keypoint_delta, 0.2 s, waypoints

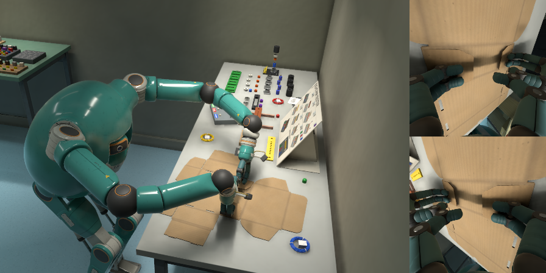R 132 913 1034, 23 79 56, -26 61 -75, 47, tips 0 -34 130, 12 31 130, -12 30 130. L 163 913 1120, -19 80 -57, -27 -60 -75, 47, tips 0 33 129, 12 -31 131, -12 -31 130. Base. Camera 943, 2 53 85, 100 -3 0

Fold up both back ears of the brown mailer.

R490471489501495505499501499t500501501i500502500m500506501 L501471511497495495499501501t500499500i500496501m500498501 B500500500
